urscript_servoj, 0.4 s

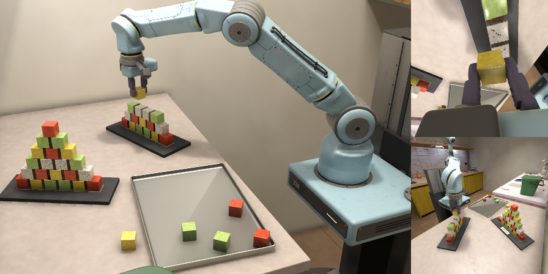R joints 20 44 -24 62 -11 92 -2, 594 -326 1042, 0 0 -100, -92 -39 0, 30. Torso joints 491. Base. Camera 865 959 1543, -32 -83 -45, -93 36 0
servoj([0.3511, 0.7688, -0.4112, 1.0755, -0.1947, 1.6112, -0.0324])
rq_move(149)
set_torso([0.491])
set_base([0.000, 0.000, 0.0000])

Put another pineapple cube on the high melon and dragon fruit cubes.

servoj([0.4333, 0.8257, -0.3901, 0.9683, -0.2104, 1.6604, -0.1366])
rq_move(150)
